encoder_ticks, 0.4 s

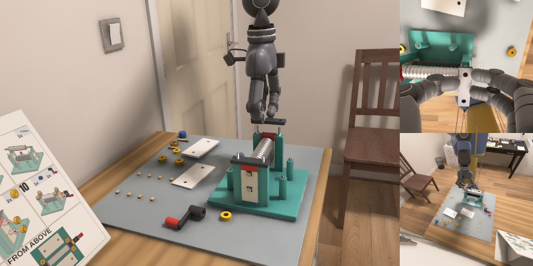R joints 118 28 -124 116 -62 14 -73, 678 -111 154, -1 0 -100, -38 -92 0, 14, tips 0 -21 159, 15 16 160, -15 16 160. Torso joints 713. Camera 777 612 429, 7 -92 -38, -100 -4 -8
3391,2365,637,3370,1347,2204,1216,14,0,-21,159,15,16,160,-15,16,160,713

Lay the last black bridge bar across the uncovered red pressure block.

3377,2363,633,3363,1351,2197,1212,0,0,-14,155,15,10,157,-15,10,157,713
